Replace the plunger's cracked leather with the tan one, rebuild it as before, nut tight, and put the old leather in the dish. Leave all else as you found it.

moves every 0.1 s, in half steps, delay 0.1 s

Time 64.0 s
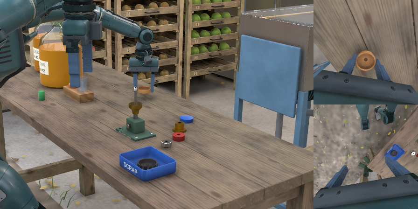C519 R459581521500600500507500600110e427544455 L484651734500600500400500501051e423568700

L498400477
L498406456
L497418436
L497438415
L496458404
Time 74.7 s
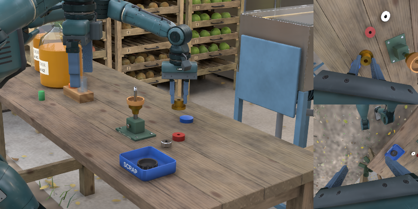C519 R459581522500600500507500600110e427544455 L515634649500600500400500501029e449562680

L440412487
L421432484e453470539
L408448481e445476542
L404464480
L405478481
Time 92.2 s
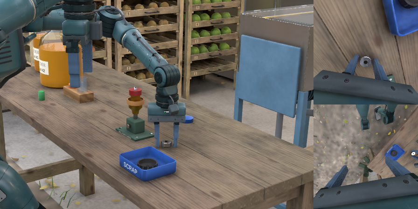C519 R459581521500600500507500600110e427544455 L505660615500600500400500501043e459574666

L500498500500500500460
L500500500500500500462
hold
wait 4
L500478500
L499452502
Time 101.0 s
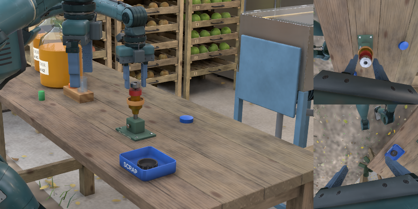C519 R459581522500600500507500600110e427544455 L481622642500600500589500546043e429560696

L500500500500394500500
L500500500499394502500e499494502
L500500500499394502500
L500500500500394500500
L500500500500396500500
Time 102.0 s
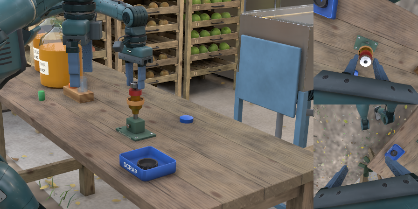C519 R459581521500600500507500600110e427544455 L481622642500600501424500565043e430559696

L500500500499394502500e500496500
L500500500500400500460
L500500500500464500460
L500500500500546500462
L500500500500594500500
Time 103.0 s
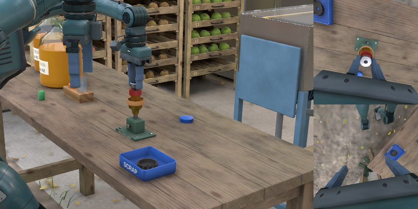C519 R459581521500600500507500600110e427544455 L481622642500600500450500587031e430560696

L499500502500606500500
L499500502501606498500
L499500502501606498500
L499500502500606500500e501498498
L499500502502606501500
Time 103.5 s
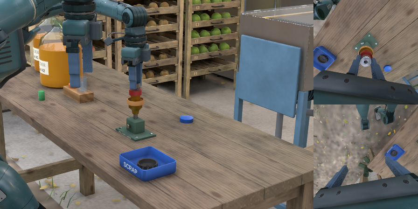C519 R459581521500600500507500600110e427544455 L481622641500600500544500590031e430560696

L500500503503606500500
L500500503501606498500
L500500503501606498500e496494502
L500500503501606498500
L500500503501606498500
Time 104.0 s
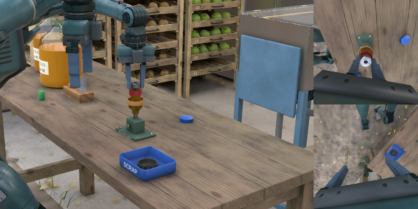C519 R459581521500600500507500600110e427544455 L481622641500600499599501514031e430560696

L500500503501606498500
L500500503503606497500
L502500504503606497500e500500500
L502500504500606497500
L502500504500606497500
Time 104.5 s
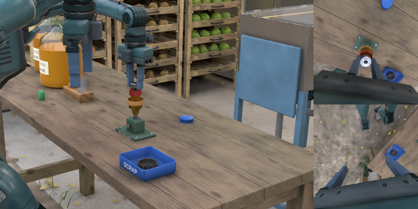C519 R459581521500600500507500600110e427544455 L481622641499600500567500426031e430561696

L502500504501606498500e496494502
L502500501501606498500
L502500501500606497500
L502500501500606497500
L502500501501602498500
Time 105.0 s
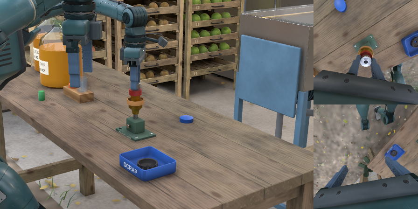C519 R459581522500600500507500600110e427545455 L481622642500600500477500403031e430560696

L502500501500570500500
L502500501500530500500
hold
hold
L502500501500500500512
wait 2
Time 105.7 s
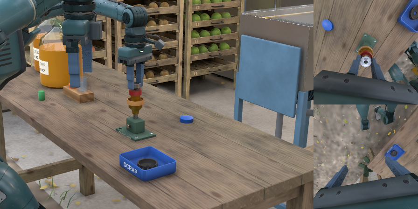C519 R459581521500600500507500600110e427545455 L481622642500600500439500421031e430561696

hold
hold
hold
L500500500500496500500
L500500500500464500500e500492500
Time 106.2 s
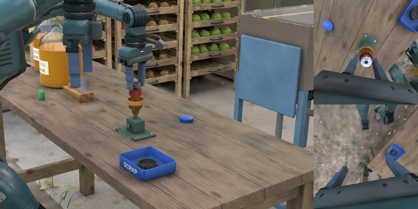C519 R459581521500600500507500600110e427545455 L481622642500600500439500421043e430561696

L500500500500424500500
L498500499500400500500
L498502499500394500500
L500500500500394500500e501498498
L500500500500394500500
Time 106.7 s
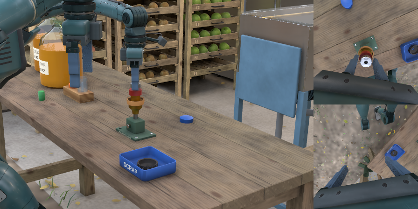C519 R459581521500600500507500600110e427544455 L481622642500600500510500401043e430561696

L500498500500394500500
L500500500499394502500
L500500500499394502500e501496498
L500500500500394500500
L500500500500394500500
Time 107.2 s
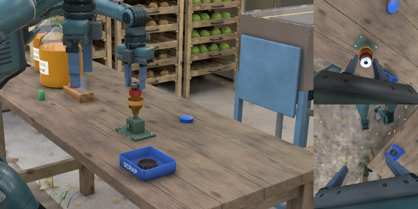C519 R459581522500600500507500600110e427544455 L481622642500600500588500453043e430560696

L500500500500394500500
L502500501500394500500e501494498
L500500500500394500500
L500500500498394499500
L500500500498396499500
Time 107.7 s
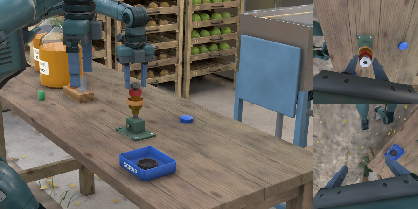C519 R459581521500600500507500600110e427544455 L481622642500600500589500546043e430560696

L500500500499394502500e501496498
L500500500499394502500
L500500500500394500500
L500500500500394500500
L500500500499394502500e500496500
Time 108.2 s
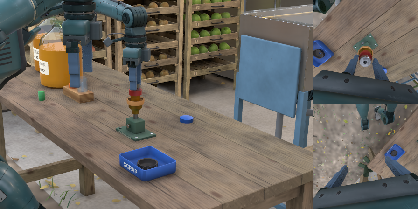C519 R459581521500600500507500600110e427544455 L481622642500600500512500599043e430560696

L500500500499394502500
L500500500500394500500
L500500500500394500500
L500500500500394500500e501496498
L500500500500394500500
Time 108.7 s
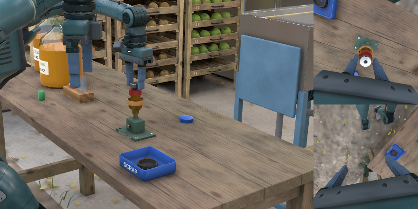C519 R459581522500600500507500600110e427544455 L481622642500600500424500565043e430560696

L500500500498394499500
L500500500498400499460
L500500500500464500460
L500500500500546500461e503496497
L500500500500594500500
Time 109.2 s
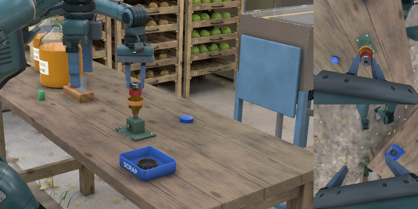C519 R459581521500600500507500600110e427544455 L481622642500600500400500509032e430560696

L500500500500606500500
L500500500500606500500
L500500500501606498500e501498498
L500500500501608498500
L499500502501608498500
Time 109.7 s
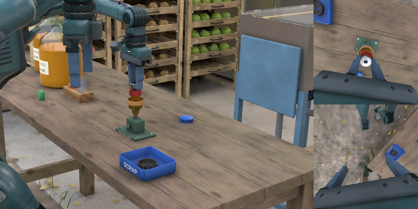C519 R459581521500600500507500600110e427544455 L481622642500600500450500587031e430560696

L499500502501606498500
L499500502501606498500e501498498
L499500502501606498500
L499500502503606500500
L497500503503606500500
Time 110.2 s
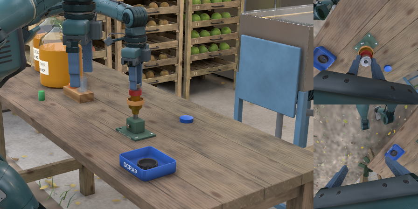C519 R459581521500600500507500600110e427544455 L481622641500600499544500590031e430560696

L497500503503606500500e496494502
L499500504503606500500
L499500504501606498500
L499500504501606498500
L499500504501606498500
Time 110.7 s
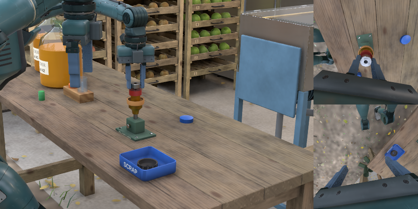C519 R459581521500600500507500600110e427545455 L481622641500600499599500514031e430560696

L502500504503606497500e500496500
L502500504503606497500
L502500504503606497500
L502500504501606498500
L502500504500606497500e496496502
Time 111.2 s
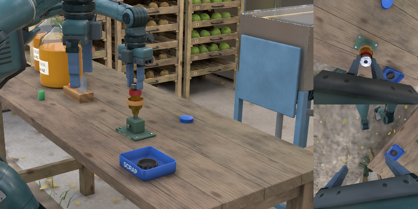C519 R459581521500600500507500600110e427544455 L481622641499600500567500426031e430560696

L502500504500604497500
L503500503500604497500
L503500503500606497500
L503500503500606497500
L503500503500604497500e496498502
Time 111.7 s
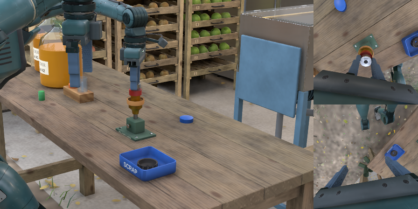C519 R459581521500600500507500600110e427544455 L481622642499600500476500403031e430561696

L502500501500572497500
hold
L502500501500506500500
hold
hold
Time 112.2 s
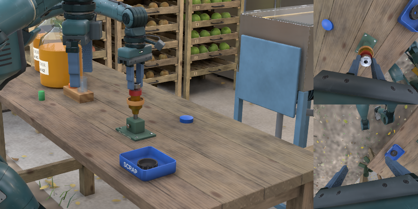C519 R459581521500600500507500600110e427545455 L481623642500600500439500421031e430560696

L503500500500498500512
hold
L502500501500500500500
hold
L498500499500498500500
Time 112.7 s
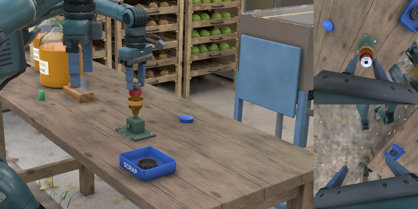C519 R459581522500600500507500600110e427545455 L481622642500600500439500421043e430560696

L498500499500464500500
L500500500500424500500
L500500500500400500500
L500500500500394500500e499494502
L500500500500394500500
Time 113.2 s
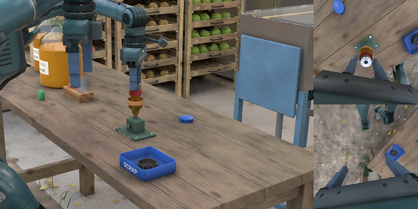C519 R459581522500600500507500600110e427545455 L481623642500600500490500400043e430561696

L500500500500394500500
L500502500499394502500
L500500500499394502500
L500500500500394500500e501496498
L500500500500394500500
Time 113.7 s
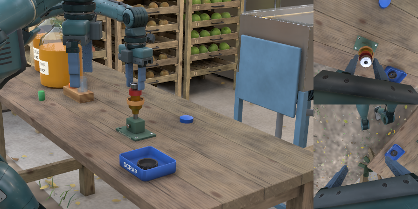C519 R459581521500600500507500600110e427544455 L481623642500600500577500436043e430561696

L500500500500394500500
L500500500500394500500
L500500500500394500500e500496500
L500500500500394500500
L500500500500394500500
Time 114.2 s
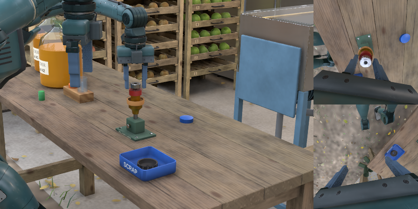C519 R459581522500600500507500600110e427544455 L481623642500600500596500528043e430560696

L500500500499394502500
L500500500497394500500e497496500
L500500500498394499500
L500498500500394500500
L500498500500394500500
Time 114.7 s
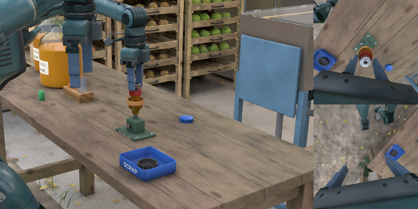C519 R459581521500600500507500600110e427545455 L481623642501600500531500595043e429560696

L500502500500394500500e501494498
L500502500499394502500
L500500500499394502500
L500500500500394500500
L500500500500394500500
